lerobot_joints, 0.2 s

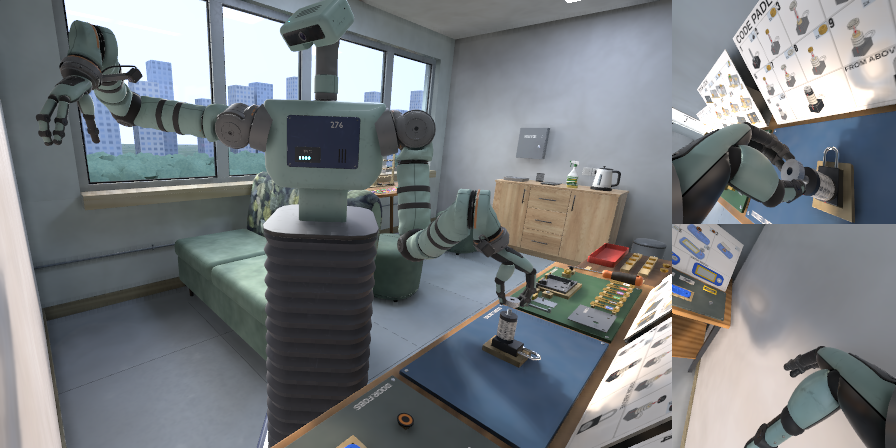R joints -22 93 47 118 117 -91 53, 358 -432 398, 0 0 -100, 100 0 0, 81, tips 13 -10 103, 18 89 104, 3 90 105. L joints 12 2 14 117 21 -150 120, 355 400 118, 0 0 -100, 2 -100 0, 20, tips 13 -22 105, 20 -56 105, 5 -54 105. Torso joints 365. Base. Camera 989 58 421, -97 -2 -25, -3 100 4
{"right_j1.pos": -21.8, "right_j2.pos": 93.2, "right_j3.pos": 47.2, "right_j4.pos": 118.4, "right_j5.pos": 117.0, "right_j6.pos": -90.8, "right_j7.pos": 53.2, "right_grip.pos": 100, "right_thumb_x.pos": 12.6, "right_thumb_y.pos": -10.3, "right_thumb_z.pos": 103.3, "right_index_x.pos": 17.8, "right_index_y.pos": 89.0, "right_index_z.pos": 104.3, "right_middle_x.pos": 3.4, "right_middle_y.pos": 89.6, "right_middle_z.pos": 105.3, "left_j1.pos": 11.8, "left_j2.pos": 2.3, "left_j3.pos": 14.5, "left_j4.pos": 116.9, "left_j5.pos": 21.2, "left_j6.pos": -149.5, "left_j7.pos": 120.4, "left_grip.pos": 25, "left_thumb_x.pos": 13.3, "left_thumb_y.pos": -22.1, "left_thumb_z.pos": 104.5, "left_index_x.pos": 19.5, "left_index_y.pos": -55.6, "left_index_z.pos": 105.2, "left_middle_x.pos": 4.9, "left_middle_y.pos": -54.3, "left_middle_z.pos": 105.5, "t1.pos": 364.7, "forward.pos": 0.0, "left.pos": 0.0, "turn_left.pos": 0.0}

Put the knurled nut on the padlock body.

{"right_j1.pos": -21.8, "right_j2.pos": 93.2, "right_j3.pos": 47.2, "right_j4.pos": 118.4, "right_j5.pos": 117.0, "right_j6.pos": -90.9, "right_j7.pos": 53.2, "right_grip.pos": 100, "right_thumb_x.pos": 12.6, "right_thumb_y.pos": -10.3, "right_thumb_z.pos": 103.3, "right_index_x.pos": 17.8, "right_index_y.pos": 89.0, "right_index_z.pos": 104.3, "right_middle_x.pos": 3.4, "right_middle_y.pos": 89.6, "right_middle_z.pos": 105.3, "left_j1.pos": 10.9, "left_j2.pos": 2.6, "left_j3.pos": 13.8, "left_j4.pos": 116.5, "left_j5.pos": 20.9, "left_j6.pos": -148.3, "left_j7.pos": 120.7, "left_grip.pos": 6, "left_thumb_x.pos": 13.3, "left_thumb_y.pos": -36.1, "left_thumb_z.pos": 100.5, "left_index_x.pos": 18.6, "left_index_y.pos": -48.9, "left_index_z.pos": 103.4, "left_middle_x.pos": 4.8, "left_middle_y.pos": -47.6, "left_middle_z.pos": 103.1, "t1.pos": 364.7, "forward.pos": 0.0, "left.pos": 0.0, "turn_left.pos": 0.0}
